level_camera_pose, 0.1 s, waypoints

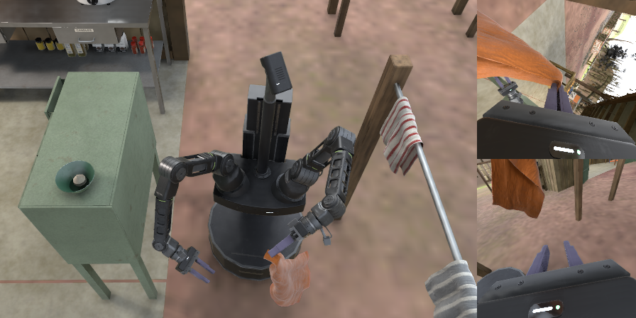R -107 1718 620, 78 47 -41, -46 -1 -89, 36. L 135 1285 546, -78 43 -47, -25 -88 -40, 3. Camera 2424, 1 81 59, 100 -1 0
R473929405578547459454499411036 L534821386422543453475412460003

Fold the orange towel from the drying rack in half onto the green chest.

L524819381415532457487410459000
